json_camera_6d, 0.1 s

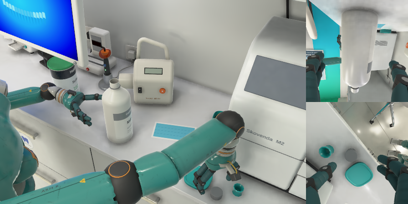R 186 239 842, -1 78 63, -93 23 -30, 83, tips 0 -50 145, 12 49 147, -12 49 147. L -204 26 1062, 91 29 -29, 41 -57 71, 126, tips 0 75 146, 12 -74 147, -12 -74 147. Camera 801, 0 -77 -63
{"right": {"position": [0.186, 0.239, 0.842], "rotation": [0.377, 0.584, -0.718, -0.926, 0.229, -0.300], "gripper": 0.083, "thumb": [0.000, -0.050, 0.145], "index": [0.012, 0.049, 0.147], "middle": [-0.012, 0.049, 0.147]}, "left": {"position": [-0.204, 0.026, 1.062], "rotation": [-0.044, 0.768, 0.639, 0.408, -0.570, 0.713], "gripper": 0.126, "thumb": [0.000, 0.075, 0.146], "index": [0.012, -0.074, 0.147], "middle": [-0.012, -0.074, 0.147]}}

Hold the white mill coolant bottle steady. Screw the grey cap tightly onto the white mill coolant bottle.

{"right": {"position": [0.189, 0.256, 0.859], "rotation": [0.378, 0.583, -0.720, -0.926, 0.232, -0.298], "gripper": 0.071, "thumb": [0.000, -0.040, 0.145], "index": [0.012, 0.042, 0.147], "middle": [-0.012, 0.042, 0.147]}, "left": {"position": [-0.181, 0.033, 1.054], "rotation": [-0.047, 0.767, 0.640, 0.439, -0.560, 0.703], "gripper": 0.126, "thumb": [0.000, 0.075, 0.146], "index": [0.012, -0.074, 0.147], "middle": [-0.012, -0.074, 0.147]}}
